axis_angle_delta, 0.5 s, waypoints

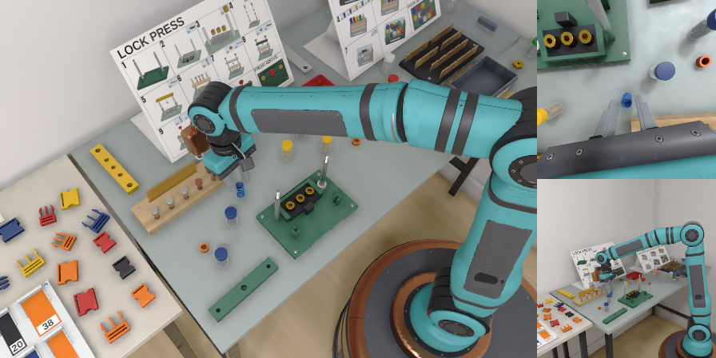R 632 69 53, -20 5 -98, 23 97 0, 31. Camera 304 525 949, 26 -47 -84, -88 -48 0

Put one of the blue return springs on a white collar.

position: 0.0 0.0 -0.4; rotation: 0.03 -0.97 -0.26 0.1; gripper: 0.0
